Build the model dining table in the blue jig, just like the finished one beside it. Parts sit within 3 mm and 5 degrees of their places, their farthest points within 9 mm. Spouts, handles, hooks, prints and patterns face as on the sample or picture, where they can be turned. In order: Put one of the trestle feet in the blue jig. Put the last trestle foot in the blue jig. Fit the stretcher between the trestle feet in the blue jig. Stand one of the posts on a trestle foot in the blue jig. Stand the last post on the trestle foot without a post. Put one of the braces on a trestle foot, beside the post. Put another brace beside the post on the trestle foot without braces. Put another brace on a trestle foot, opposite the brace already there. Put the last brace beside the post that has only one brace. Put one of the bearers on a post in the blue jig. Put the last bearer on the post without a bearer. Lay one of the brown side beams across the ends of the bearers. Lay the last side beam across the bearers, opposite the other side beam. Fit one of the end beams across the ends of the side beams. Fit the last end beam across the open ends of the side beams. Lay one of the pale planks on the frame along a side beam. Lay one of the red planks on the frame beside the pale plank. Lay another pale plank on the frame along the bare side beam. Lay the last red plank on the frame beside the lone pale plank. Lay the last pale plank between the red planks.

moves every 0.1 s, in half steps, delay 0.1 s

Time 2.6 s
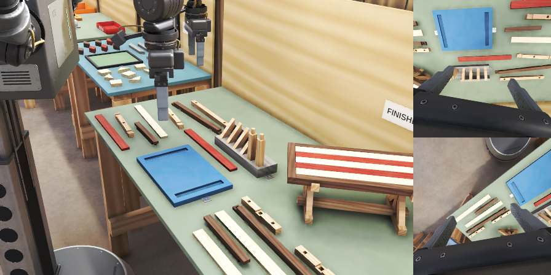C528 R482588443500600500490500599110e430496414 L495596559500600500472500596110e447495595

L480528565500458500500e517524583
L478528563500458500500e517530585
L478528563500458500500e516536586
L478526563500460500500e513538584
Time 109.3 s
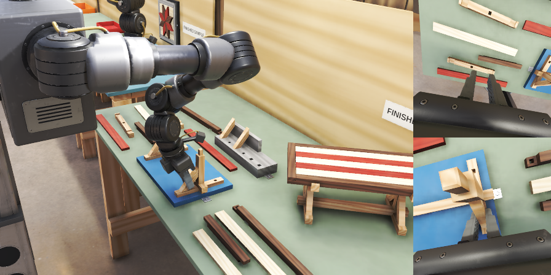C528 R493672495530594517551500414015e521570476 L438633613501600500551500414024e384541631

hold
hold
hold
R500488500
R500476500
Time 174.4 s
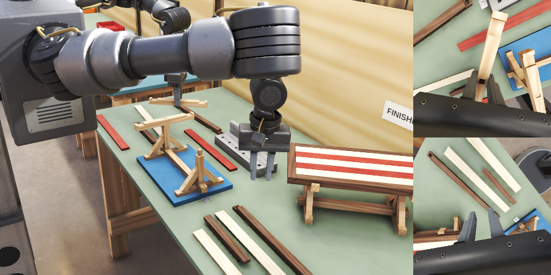C528 R537633445500600500400500505024e526540390 L480643581501600500489501401019e432550613

L529474389498476502500e566470433
L531484388498474500500e567480427
L529496387500474500500
L530498386500474500500
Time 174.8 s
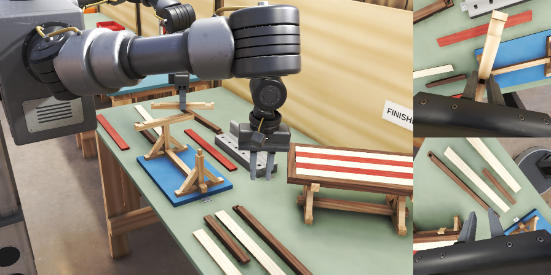C528 R537633445500600500400500505024e526540390 L485638559500600500506500400019e445544601

L530502386500474500500
L530500386498474500500e557492405
L532500386500474500500e551486402
L532498386500474498500e545492401
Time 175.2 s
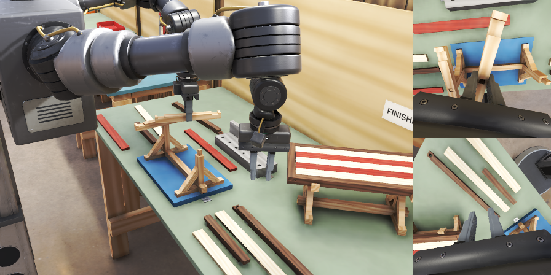C528 R537633445500600500400500505024e526540390 L491638536500600500524500403019e457545584

L530500386500474498500
L529500389500476500500
L525500401498478500500
L522500415498480500500
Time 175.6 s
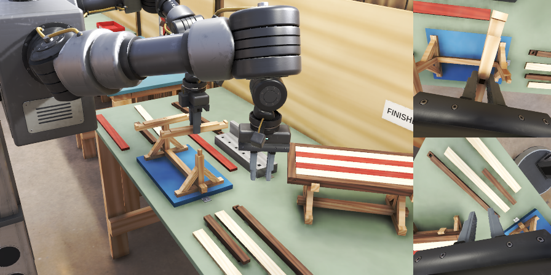C528 R537633445500600500400500505024e526540390 L497638514500600501540501408019e466545563

L517500432500484498500
L514502446500488500500
L509506465500492500500
L505510483
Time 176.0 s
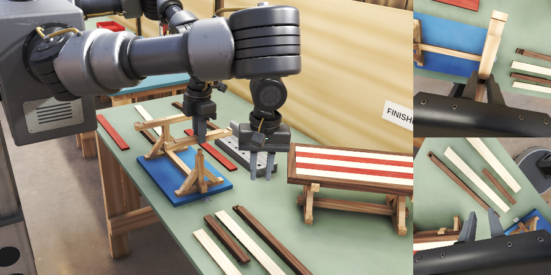C528 R537633445500600500400500505024e526540390 L500639501500600500549500413019e469548550

L501508494
hold
hold
hold
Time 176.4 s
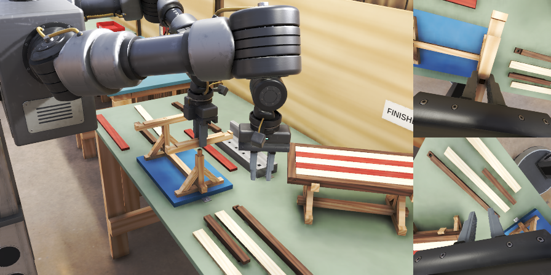C528 R537633445500600500400500505024e526540390 L501640500500600500550500414019e469549547

L500506500500498498500
L500512502
L500516502
L500514502
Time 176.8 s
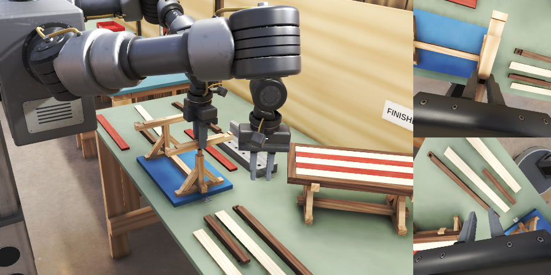C528 R537633445500600500400500505024e526540390 L501641500501600500551500414019e469550547

L500514500
L500514500
L500512500
L500512500
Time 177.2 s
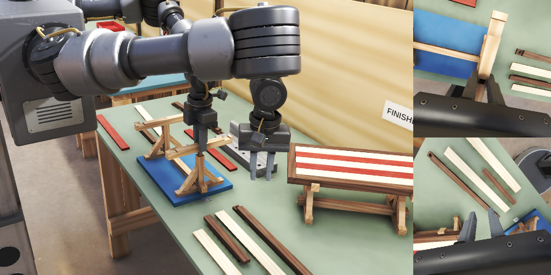C528 R537633445500600500400500505024e526540390 L501644500501600500551500414019e469552547

L500510502
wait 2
L500504500
hold
L500508500
L500514500
